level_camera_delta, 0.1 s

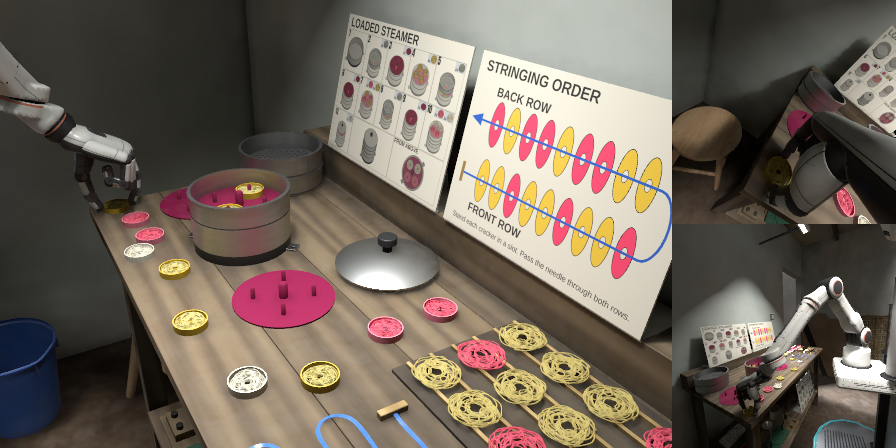R -496 591 1291, 0 100 0, 87 0 49, 30, tips 22 31 177, 21 103 178, 9 61 93, -14 58 83, -30 58 75. Base. Camera 613, -1 45 89, 100 1 0

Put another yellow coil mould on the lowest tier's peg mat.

R505476497500494500485t500512498i501488498m500501497r500501498l500501497 B500500500
